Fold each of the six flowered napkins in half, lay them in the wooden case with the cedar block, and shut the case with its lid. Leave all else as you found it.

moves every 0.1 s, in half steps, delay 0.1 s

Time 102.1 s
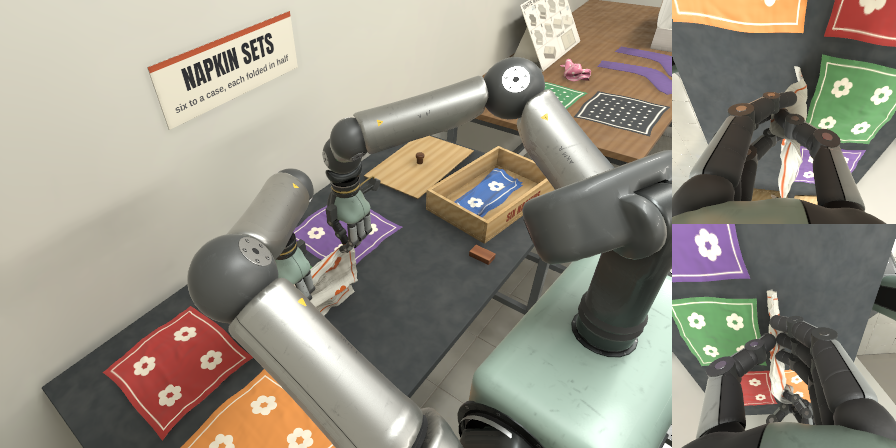C540 R495684450500600500574500433000t500482643i523495644m500499646r477495644e569591438 L464692415500600500426500568000t500498642i523504643m500481647r477503644e464596342

R545550460 L544552458
R546552459 L546550459
R545550460 L542548461e486518495
R544550462 L538544463e490516500
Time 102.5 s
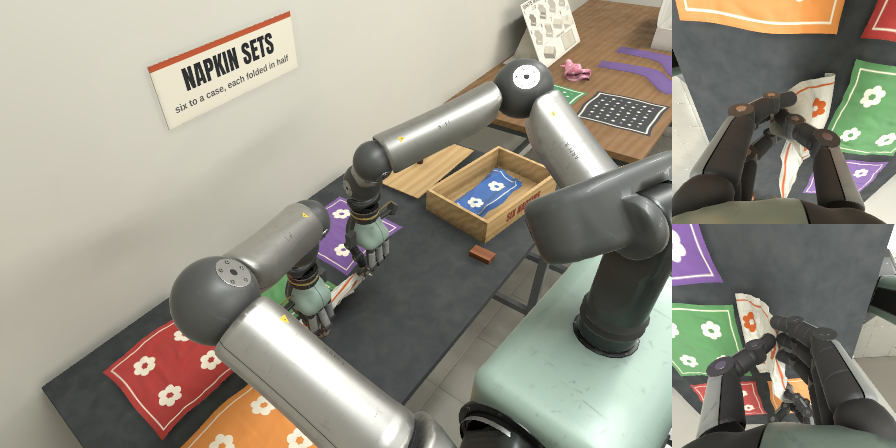C540 R503694442500600500574500432000t500482643i523495644m500499646r477495644e575595445 L472702408499600500426499568000t500498642i523504643m500481647r477503644e459601339

R541550463500500500500 L536542466
R537548465e504518512 L533540470
R538548466e502518511 L531538470
R540548464 L531536470
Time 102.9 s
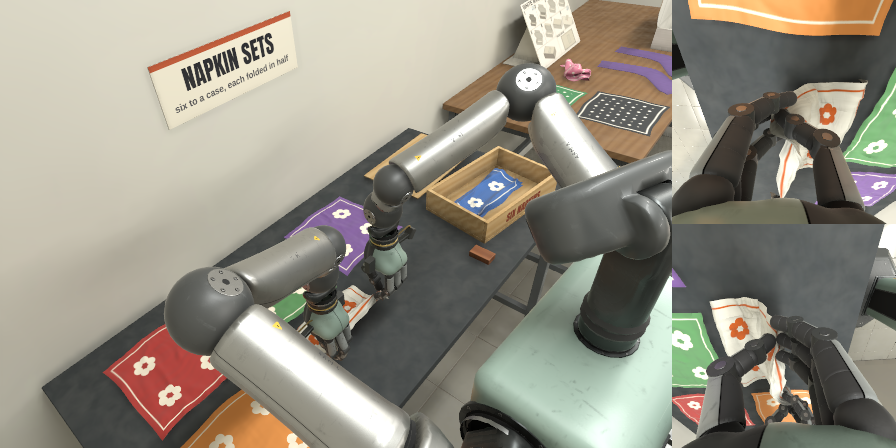C540 R513707433500600500574500432000t500482643i523495644m500499646r477495644e578599449 L481713400499600500426499568000t500498642i523504643m500481647r477503644e456604338

R540548464 L532536471
R538546466 L531534473
R536542466 L528530473
R535538468 L524524476
